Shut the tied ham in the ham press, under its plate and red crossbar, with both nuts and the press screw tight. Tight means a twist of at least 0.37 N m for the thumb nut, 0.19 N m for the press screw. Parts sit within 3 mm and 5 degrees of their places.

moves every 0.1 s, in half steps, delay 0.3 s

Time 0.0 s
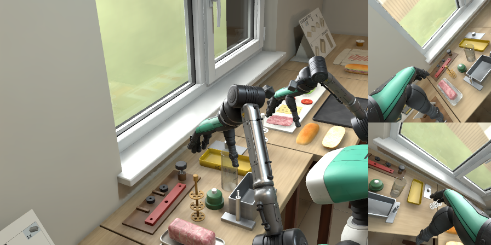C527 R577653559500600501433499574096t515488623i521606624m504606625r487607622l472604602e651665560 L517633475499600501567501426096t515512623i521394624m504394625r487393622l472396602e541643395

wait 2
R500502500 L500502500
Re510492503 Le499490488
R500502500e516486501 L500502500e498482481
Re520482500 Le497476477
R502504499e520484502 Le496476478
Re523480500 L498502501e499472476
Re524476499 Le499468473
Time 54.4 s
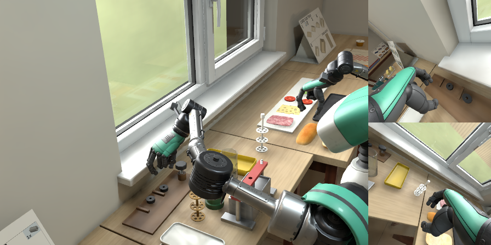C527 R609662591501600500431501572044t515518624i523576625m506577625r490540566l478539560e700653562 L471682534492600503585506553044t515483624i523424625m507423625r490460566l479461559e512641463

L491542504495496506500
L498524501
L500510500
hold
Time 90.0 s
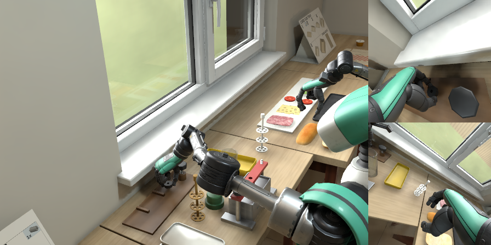C527 R609661590501600500431501572044t515518624i523576625m506577625r490540566l478539560e700653562 L474708553500600500599500511014t515476624i517437626m507456568r490460561l479460554e516646472

L587424494499498498500m500500497l500499499
L592430495499496498500
L600438494m500499498r499499499l500499499e526456506
L602444495499496498500
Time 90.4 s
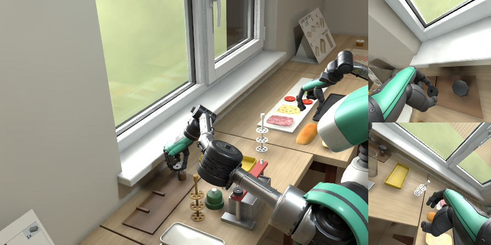C527 R609661590501600500431501572044t515518624i523576625m506577625r490540566l478539560e700652562 L485690553500600500599500512014t515476624i516437626m507456565r490460557l479460552e518637470

L606450492
L609454493500496500500t502482496r500498499l500499500
L610462494
L612468495497498500500e542472521
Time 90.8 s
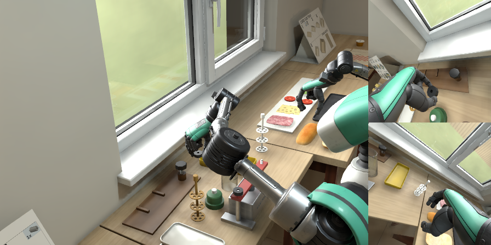C527 R609661590501600500431501572044t515518624i523576625m506577625r490540566l478539560e700653562 L505677552500600501599500514015t515476624i516437626m507455563r490459557l478459551e522628470

L614478494497496500500e555462522
L616486493499496498500e563458519
L613504492499496498500e556476523
L604522494e538504532
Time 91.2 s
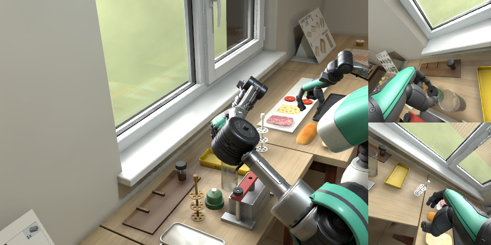C527 R609661590501600500431501572044t515518624i523576625m506577625r490540566l478539560e700653562 L527669551500600501599500516015t515476625i516437626m507455562r490457556l478458551e529623473

L578544495499498498500e511532536
L548556498e495544531
L522552499t503482495e485544521
L506538498e482538513
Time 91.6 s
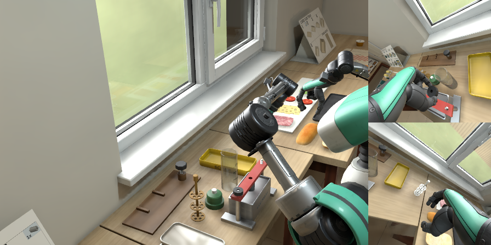C527 R609661590500600500431501572044t515518624i523576625m506577625r490540566l478539560e700653562 L550669550500600500598500519015t515476625i516437626m507455562r490457556l478458551e540618478

L500518500e489524508
hold
hold
hold
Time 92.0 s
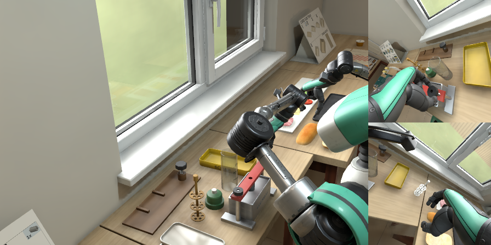C527 R609661591501600500431501572044t515518624i523576625m506577625r490540566l478539560e700653562 L557679550500600500598500519015t516476624i516437626m507455562r490457556l478458551e538626483

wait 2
L500502497
L502504496
L502506496
L502508499
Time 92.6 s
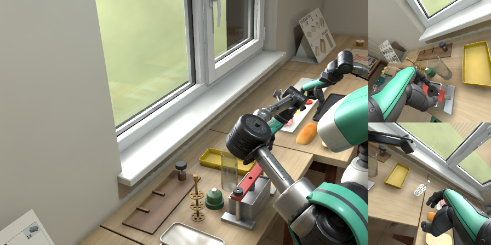C527 R609661590500600500431501572044t515518624i523576625m506577625r490540566l478539560e700653562 L557680550500600500598500519015t516476624i516437626m507455562r490457556l478458551e537628484

L500508500
L500510500
L500510500
L500510500
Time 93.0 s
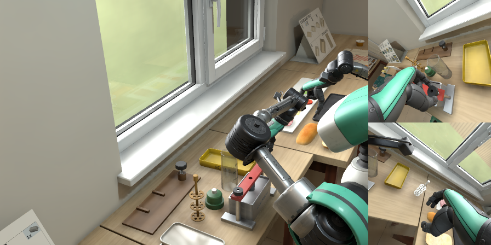C527 R609661590501600500431501572044t515518624i523576625m506577625r490540566l478539560e700653562 L557682550500600500598500519015t516476624i516437626m507455562r490457556l478458551e537628484

L500508500
L500508497
L500508497
L500508500500506500500
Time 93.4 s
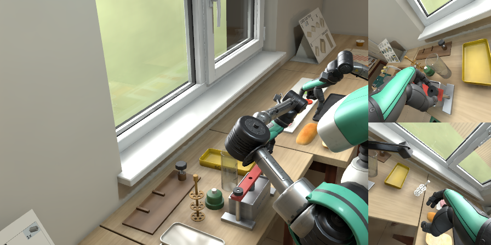C527 R609661590501600500431501572044t515518624i523576625m506577625r490540566l478539560e700653562 L557684550500600500598500519015t516476624i516437626m507455562r490457556l478458551e536629484

L500506500500532500500e490478480
L500502500502564499500e476464460
L500498500500488500500e503510508
hold
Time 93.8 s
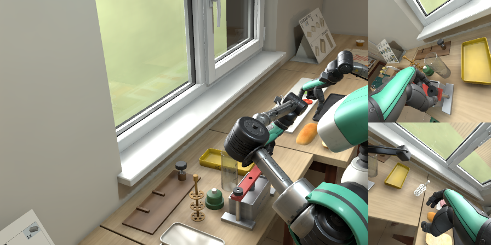C527 R609661590500600500431501572044t515518624i523576625m506577625r490540566l478539560e700653562 L557686550500600500599500516015t516476624i516437626m507455562r490457556l478458551e536630484

Lt499482496
hold
L500500497
hold
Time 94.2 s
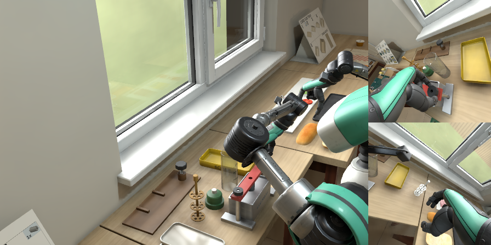C527 R609661591501600500431501572044t515518624i523576625m506577625r490540566l478539560e700653562 L557685550500600499599500516015t516476624i516437626m507455562r490457556l478458551e536630484

L500500500500500500500
hold
hold
hold
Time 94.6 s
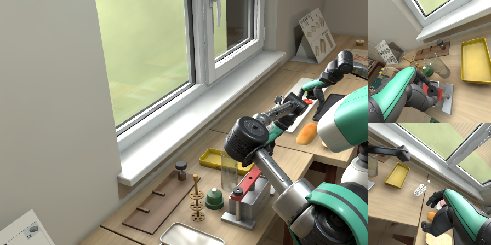C527 R609661590501600500431501572044t515518624i523576625m506577625r490540566l478539560e700653562 L557685550500600500599500516015t516476625i516437626m507455562r490457556l478458551e536629484

Lt501488497i501512496
L505500504500498500500t500497499i500503499
L527502527t500501500i500499500
L550502548t500502500i500499500
L568502539t500504500i501503499
L571502510t500504500i501507498
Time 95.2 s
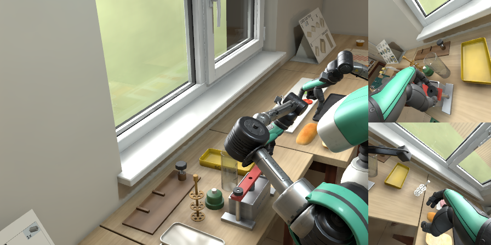C527 R609661590501600500431501572044t515518624i523576625m506577625r490540566l478539560e700653562 L557685550500600500598500518016t515475624i515435626m507455562r490457556l478458551e536630484

L556500474t500507500i500499499m500501503r500501502l500501501
L529496454t500510500i500488500m500502507r500503503l501502505
L498498450t500514500i500483500m500501508r500501505l500501503e470486480
L474500457t500509500m500501507r500501503l501502505e461486474
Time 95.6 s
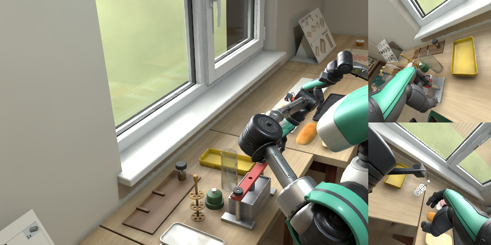C527 R609662591501600499431501572044t515518624i523576625m506577625r490540566l478539560e700653562 L569686556500600499598500517020t515479624i515433625m507455562r490457556l478458551e546632491

L456500480t500504500m500500505r500499505l501501504e462492475
L450500506i500494500r500501505
L460500534t500499500i500496500r500501505l500500502
L481500549i501497500m500499501r500500502l500500502
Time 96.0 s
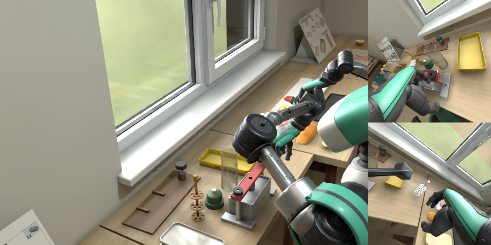C527 R609661590500600500431500572044t515518624i523576625m506577625r490540566l478539560e700652562 L569686547500600500599500517038t515492624i515420625m507457571r490459561l478460556e542630487

L514500549i501499500r500500501l500500501
L539500536
L550500508i501503500
L549498479i500505500
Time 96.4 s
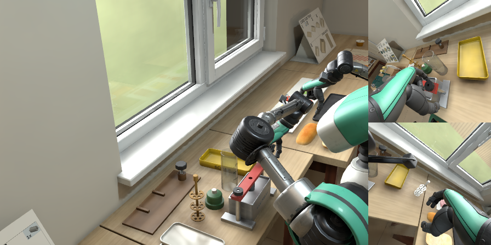C527 R608661590501600500431501572044t515518624i523576625m506577625r490540566l478539560e700653562 L562686553501600499598499518041t515491624i515413625m507457574r490460566l478461559e540631487

L530498456i499507500e491484487
L505500442i495507500e470486480
L474498450i496500500e457492475
L454500471i497496500e458498476
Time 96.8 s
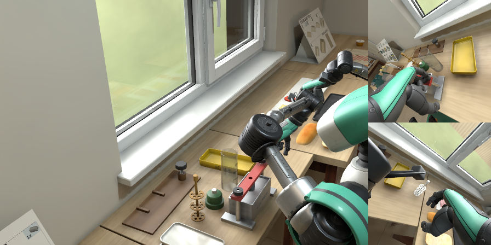C527 R609662591501600499431501572044t515518624i523576625m506577625r490540566l478539560e700653562 L571686555500600500599500516041t515491624i520415625m507456574r490460566l479461559e546632491

L449502505i498495500e474500484
L458502533i499494500
L485500548i500496500
L514498549
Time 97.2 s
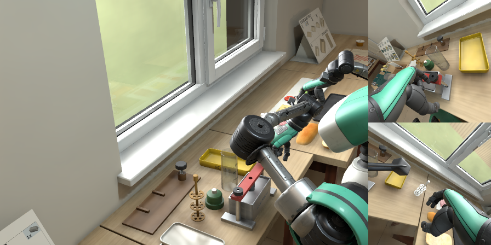C527 R609661590500600500431500572044t515518624i523576625m506577625r490540566l478539560e700653562 L566685546500600500599500517038t515491624i514420625m507456574r490460566l479461559e540630486

L540500531i502500500
L552500507i502504500
L546498479i501506500
L533498456i499510500
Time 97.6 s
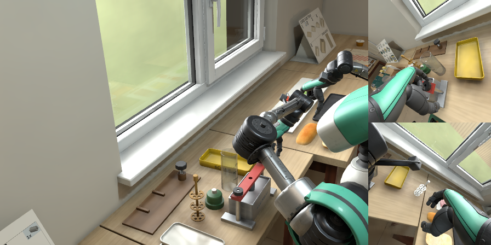C527 R609661591501600500431501572044t515518624i523576625m506577625r490540566l478539560e700653562 L564686556501600499598500518042t515491624i514411625m507456574r490460566l479461559e542631489

L506498444i497509500e473484480
L477498445i497501500
L454500471i497497500
L447502502i496494500
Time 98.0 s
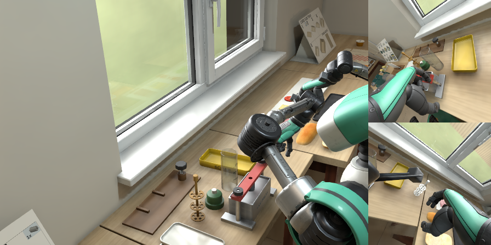C527 R609662591500600499431501572044t515518624i523576625m506577625r490540566l478539560e700653562 L572686552500600500599500516038t515491624i518420625m507456574r490460566l479461559e545632491

L459502532i497494500
L481500549i499493501
L514500549
L539500536i502501500
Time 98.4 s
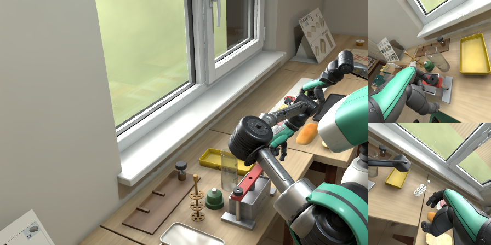C527 R609661590500600500431500572044t515518624i523576625m506577625r490540566l478539560e700653562 L565685547501600500599499517037t515491624i514421625m507456574r490460566l479461559e539630486

L552500507i502503500
L551498478i502507500
L531498455i500509500e490488490
L508498440i496510500e471482477
